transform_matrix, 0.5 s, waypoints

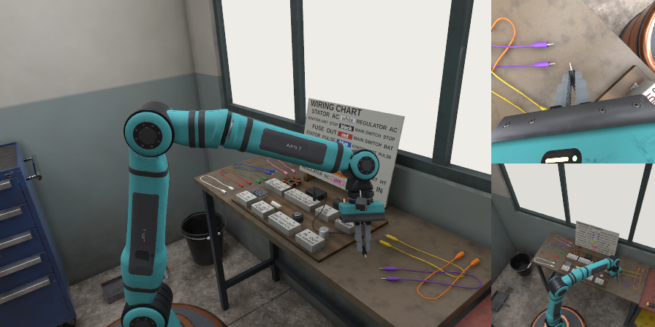R 277 -618 51, -33 -12 -94, -36 93 0, 9. Base. Camera -547 -692 658, 83 40 -39, 40 -91 -10
matrix: -0.872 -0.361 -0.330 0.277 -0.338 0.933 -0.125 -0.618 0.353 0.003 -0.936 0.051; gripper: 0.009
base: 0.000 0.000 0.000

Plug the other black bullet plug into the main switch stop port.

matrix: -0.989 -0.042 0.140 0.310 -0.041 0.999 0.006 -0.536 -0.140 0.000 -0.990 0.096; gripper: 0.000
